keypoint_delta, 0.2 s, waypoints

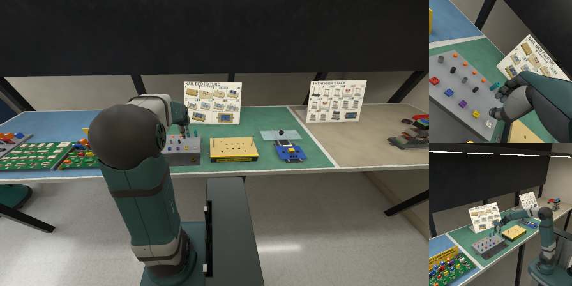R -163 498 604, 0 100 0, -4 0 100, 24, tips 15 28 125, 21 66 126, 4 67 125. Base. Head -92 43. Camera 648, 0 68 73, 100 0 0

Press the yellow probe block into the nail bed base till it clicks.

R500509499500500505500500496t500501499i500500500m500500500 B500500500 E502500
